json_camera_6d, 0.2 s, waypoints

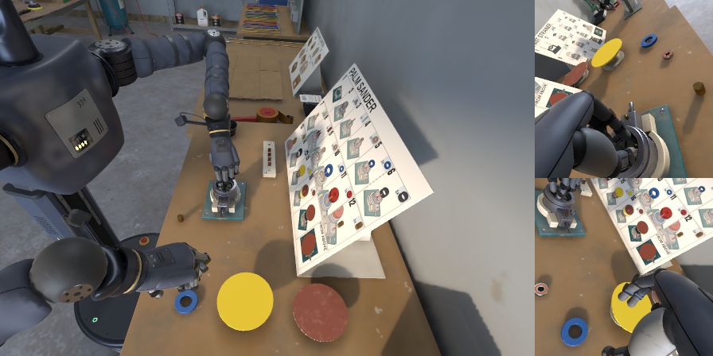R -169 194 507, -6 71 70, 78 -40 47, 60, tips 15 9 124, 24 84 126, 6 84 125, -10 40 66, -22 39 59. L -141 14 801, -6 77 63, -29 -62 73, 2, tips 15 -35 124, 15 -60 126, 7 -44 70, -10 -40 63, -22 -40 56. Base. Camera 656, 6 -71 -70
{"right": {"position": [-0.169, 0.194, 0.507], "rotation": [-0.618, -0.582, 0.529, 0.784, -0.400, 0.475], "gripper": 0.060, "thumb": [0.015, 0.009, 0.124], "index": [0.024, 0.084, 0.126], "middle": [0.006, 0.084, 0.125], "ring": [-0.010, 0.040, 0.066], "little": [-0.022, 0.039, 0.059]}, "left": {"position": [-0.141, 0.014, 0.801], "rotation": [-0.954, 0.139, -0.267, -0.294, -0.617, 0.730], "gripper": 0.002, "thumb": [0.015, -0.035, 0.124], "index": [0.015, -0.060, 0.126], "middle": [0.007, -0.044, 0.070], "ring": [-0.010, -0.040, 0.063], "little": [-0.022, -0.040, 0.056]}, "base": [0.000, 0.000, 0.000]}

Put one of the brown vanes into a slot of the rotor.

{"right": {"position": [-0.169, 0.194, 0.507], "rotation": [-0.616, -0.581, 0.532, 0.785, -0.399, 0.473], "gripper": 0.061, "thumb": [0.015, 0.009, 0.124], "index": [0.024, 0.085, 0.126], "middle": [0.006, 0.085, 0.125], "ring": [-0.010, 0.040, 0.065], "little": [-0.021, 0.039, 0.058]}, "left": {"position": [-0.141, 0.008, 0.795], "rotation": [-0.954, 0.138, -0.267, -0.294, -0.617, 0.730], "gripper": 0.003, "thumb": [0.015, -0.034, 0.125], "index": [0.015, -0.060, 0.126], "middle": [0.007, -0.044, 0.072], "ring": [-0.010, -0.041, 0.065], "little": [-0.022, -0.040, 0.058]}, "base": [0.001, 0.000, 0.000]}
